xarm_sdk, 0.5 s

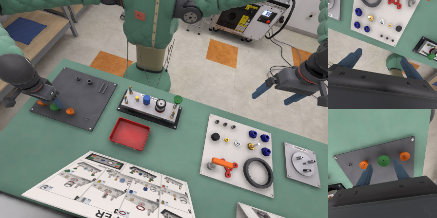R 768 -280 67, 0 0 -100, -15 -99 0, 58. L 688 532 273, 0 0 -100, 0 -100 0, 110. Base. Camera 1011 140 678, -45 6 -89, -14 98 13
right.set_servo_cartesian([767.7, -279.7, 67.3, 179.9, 0.1, -8.8])
right.set_gripper_position(445)
left.set_servo_cartesian([688.0, 531.8, 272.7, 179.9, 0.1, 0.0])
left.set_gripper_position(850)
base.move(0.0, 0.0, 0.0)

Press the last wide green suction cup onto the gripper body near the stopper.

right.set_servo_cartesian([768.7, -285.1, 56.2, 179.8, -0.1, -8.8])
right.set_gripper_position(431)
left.set_servo_cartesian([688.2, 531.8, 272.6, 180.0, 0.1, 0.0])
